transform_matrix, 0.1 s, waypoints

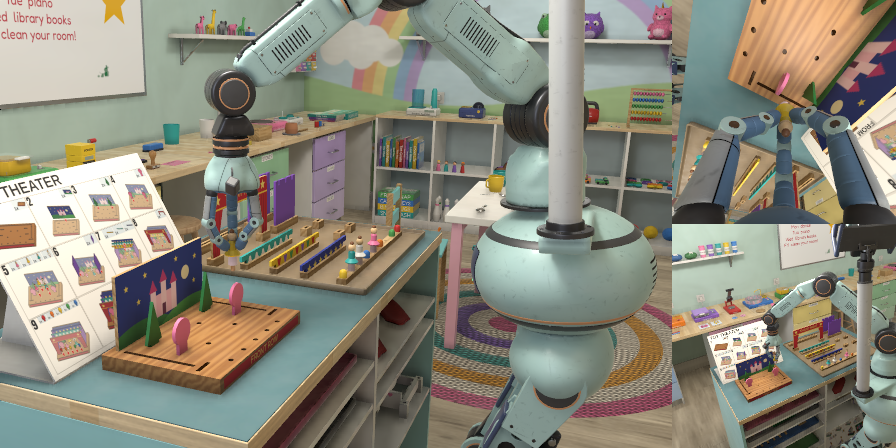R 451 358 148, 0 -1 -100, 100 1 0, 9, tips 0 -12 146, 14 7 146, -8 5 146. Base. Camera -120 1361 476, 35 -90 -25, -93 -36 2
matrix: -0.008 1.000 0.000 0.451 1.000 0.008 -0.012 0.358 -0.012 0.000 -1.000 0.148; gripper: 0.009; thumb: 0.000 -0.012 0.146; index: 0.014 0.007 0.146; middle: -0.008 0.005 0.146
base: 0.000 0.000 0.000

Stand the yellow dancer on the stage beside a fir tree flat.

matrix: -0.007 1.000 -0.005 0.466 1.000 0.007 -0.003 0.434 -0.002 -0.005 -1.000 0.141; gripper: 0.000; thumb: 0.001 -0.002 0.142; index: 0.001 -0.002 0.139; middle: 0.002 0.000 0.141
base: 0.000 0.000 -0.001
